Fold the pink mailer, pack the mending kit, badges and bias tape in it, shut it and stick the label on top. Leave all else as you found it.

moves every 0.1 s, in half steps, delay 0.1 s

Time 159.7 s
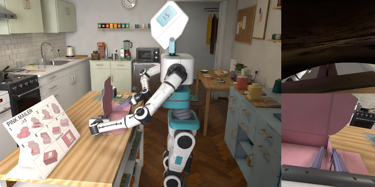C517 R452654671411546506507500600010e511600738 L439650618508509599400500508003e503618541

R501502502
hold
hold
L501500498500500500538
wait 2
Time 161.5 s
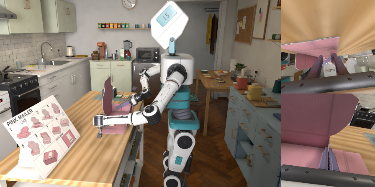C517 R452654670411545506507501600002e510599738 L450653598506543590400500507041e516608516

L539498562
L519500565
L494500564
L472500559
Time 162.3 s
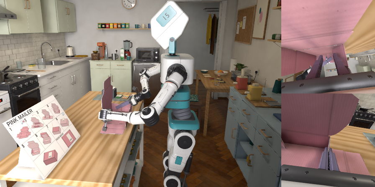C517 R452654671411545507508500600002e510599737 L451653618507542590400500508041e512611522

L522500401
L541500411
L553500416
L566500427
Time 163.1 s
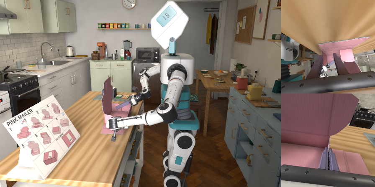C517 R452654670411545507508500600002e510599737 L473653589506542590400499507041e535599502

L448500538e454532530
L418500536
L434500548
L458502561
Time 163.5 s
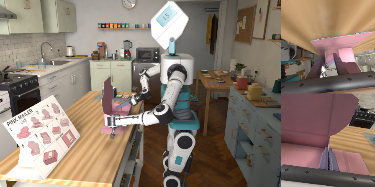C517 R452654671411545507508500600002e510600737 L464653597507542591400500508041e526604508

L472502567
L490500567
L514500561
L536500553
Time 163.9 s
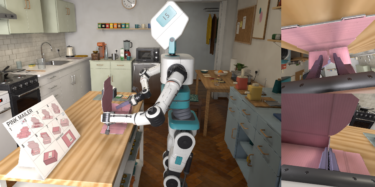C517 R452654670411545507508500600002e510600737 L458653611507542590400500508041e518610515

L551500545
L544500509
L518500456
L496500420
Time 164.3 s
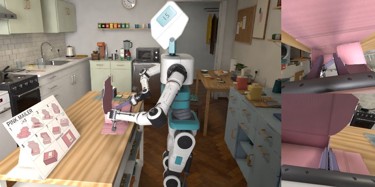C517 R452654670411545506507501600002e510599738 L467653619506542590400500507041e522610514

L491500411
L495500433
L498500469
hold
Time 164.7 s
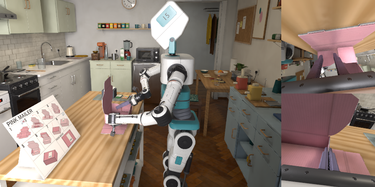C517 R452654670411545506507500600002e510600737 L466653602506542590400500507041e527606508

hold
hold
hold
L491474465498516525500e497478488
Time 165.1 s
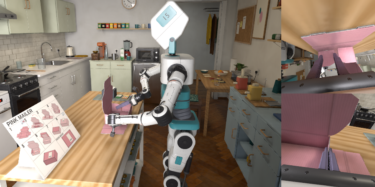C517 R452654670411545506507500600002e510599737 L466653602507542590400500507041e527606508

L484448430498530550500
L480442416499534558500
L482448422499534558500
L482460430499534558500
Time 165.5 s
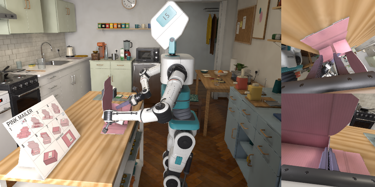C517 R452654670411545506507500600002e510600737 L463645589509546589408471525041e527600505

L482476439499534558500
L484492444499534558500
L483500451499534558500
L484504455499534560500
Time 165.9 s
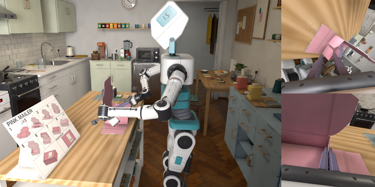C517 R452654670411545506507500600002e510600737 L460639575510551585439435546041e527597504

L484508455499534560500
R499500502494500500500 L482508455497534559500
R500500506484500500500 L484510461498532554500e494496502
R500500508473500501500 L492516484498520533500
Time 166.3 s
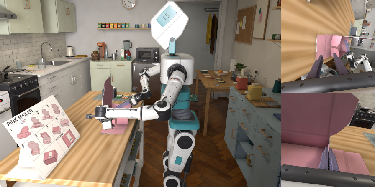C517 R452654670411545506507502600002e511599738 L456640564507556583487418556041e526598504

R501502510468500502500 L499524511
R501502510466500503500 L504532547
R500502508468500502500 L505536575
R500502506478500502500e522494521 L507536591
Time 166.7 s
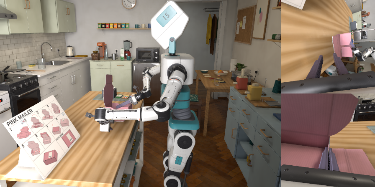C517 R452654673410544494507527596002e521598748 L455646569506557582504418557041e525601506

R499502504488500501500 L506534596
R500502500498500501500 L508528593
R499500498506500498500 L507520583
R498500494518500497500 L504512555
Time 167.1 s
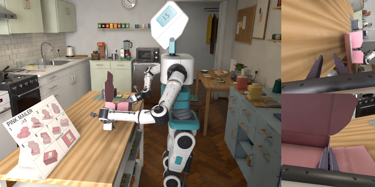C517 R452654673410543491507534594002e522597749 L457652587506557582504418557041e524606510

R498500492526500497500 L501506527
R499500490531500498500e462506464 L499502513
R499500490531500498500e461504462 L501494510
R500502492534502497500 L503480520
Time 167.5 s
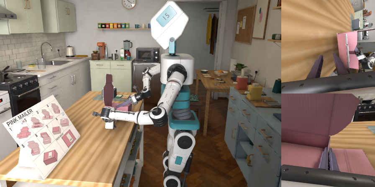C517 R452653672410544498506517598003e515598743 L457654595506558582504418557040e523609512

R498504494534504495500 L505468526
R499506496524504496500 L505460528
L506458530
L507456542
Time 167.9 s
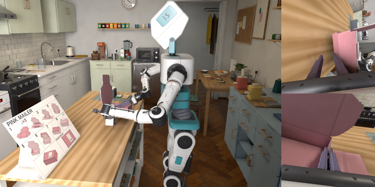C517 R452653671411545502505505600006e513598741 L457648598506558581503419558039e522607512

L510460553500502500500
L507478550486502502500
R498508501 L502492541472502503500
L503502534466502503500
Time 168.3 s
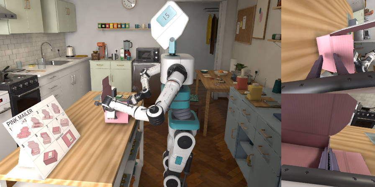C517 R452653670411545504507503600003e511599739 L458643606506562578504422562040e518607514

L506510530463502501500e449482528
L505516526463502501500
L503518520464502503500
L503520512464500503500
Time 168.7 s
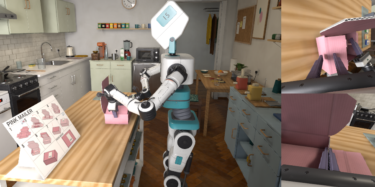C517 R452653671411545506507500600002e511599738 L458644611504582558506442581040e507603519

L502522506463500501500
L501524502463500501500
L500528500463500501500
L500532500465500501500
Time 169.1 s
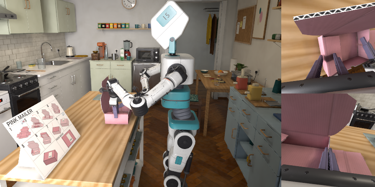C517 R452653671411545506507500600002e511599738 L459647613502594534507466594041e497601529

L499536498465500501500
L499538496466500503500
L499534496468500502500
L501522496480500501500
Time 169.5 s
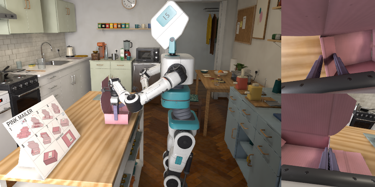C517 R452653671411545506507501600002e511599738 L459654614500600509508491599041e490600541

hold
L499504496
hold
L499502498500500500460
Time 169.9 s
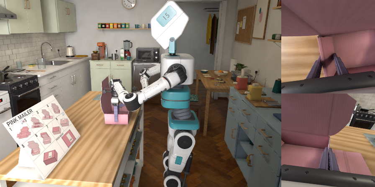C517 R452653670411545506507500600002e511599738 L459656613500600500508500600041e488600545

L498502494
L497502490
L499500488
L499498488
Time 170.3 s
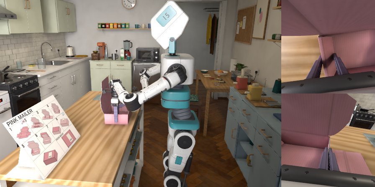C517 R452653670411545506507500600002e510599737 L459657612500600501508499600041e489600544

L499500488
L499504490496500499500
hold
L499504498
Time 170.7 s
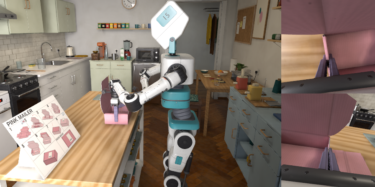C517 R452653670411545507508500600002e510599737 L458656610500600501508499600009e489600542

hold
hold
L500514500499500498504
L500526500
L500536500
